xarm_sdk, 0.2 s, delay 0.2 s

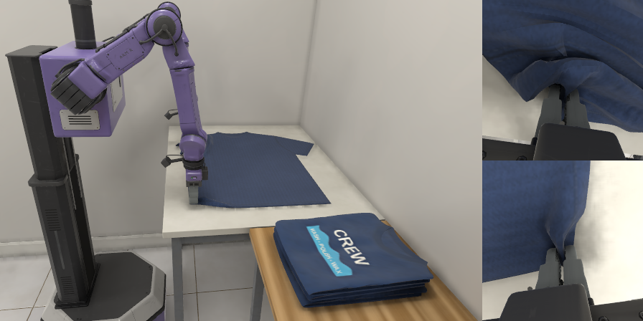R 380 -225 17, 0 0 -100, -1 -100 0, 8. L 373 257 19, -1 0 -100, -1 -100 0, 9. Base. Camera 347 -1206 638, 17 88 -44, 99 -16 6
right.set_servo_cartesian([380.0, -225.4, 16.6, 180.0, 0.3, -0.4])
right.set_gripper_position(77)
left.set_servo_cartesian([373.2, 256.9, 18.6, 179.9, 0.3, -0.4])
left.set_gripper_position(79)
base.move(0.0, 0.0, 0.0)

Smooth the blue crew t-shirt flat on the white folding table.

right.set_servo_cartesian([379.5, -230.4, 15.4, 180.0, 0.1, -0.4])
right.set_gripper_position(141)
left.set_servo_cartesian([373.1, 257.4, 15.4, 180.0, 0.1, -0.4])
left.set_gripper_position(226)
base.move(-0.2, 0.0, 0.0)
